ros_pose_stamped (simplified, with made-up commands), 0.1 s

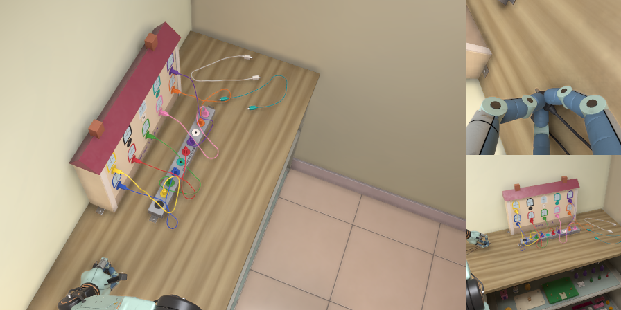R 647 -118 838, 13 -67 -73, -14 72 -68, 3, tips 0 -6 143, 11 3 145, -11 3 144. Base. Camera 182 233 2420, 14 -47 -87, -93 -36 4
pose: {position: {x: 0.6468, y: -0.1180, z: 0.8376}, orientation: {x: -0.090, y: 0.926, z: -0.364, w: 0.034}}
gripper: {position: 0.0032}
thumb: {thumb_x: 0.0000, thumb_y: -0.0058, thumb_z: 0.1429}
index: {index_x: 0.0109, index_y: 0.0032, index_z: 0.1446}
middle: {middle_x: -0.0111, middle_y: 0.0033, middle_z: 0.1444}
base: {forward: 0.0000, left: 0.0000, turn_left: 0.000}

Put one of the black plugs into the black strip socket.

pose: {position: {x: 0.6471, y: -0.1212, z: 0.8513}, orientation: {x: -0.069, y: 0.935, z: -0.345, w: 0.041}}
gripper: {position: 0.0193}
thumb: {thumb_x: 0.0000, thumb_y: 0.0122, thumb_z: 0.1309}
index: {index_x: -0.0201, index_y: -0.0098, index_z: 0.1196}
middle: {middle_x: 0.0199, middle_y: -0.0097, middle_z: 0.1194}
base: {forward: -0.0001, left: 0.0000, turn_left: 0.000}
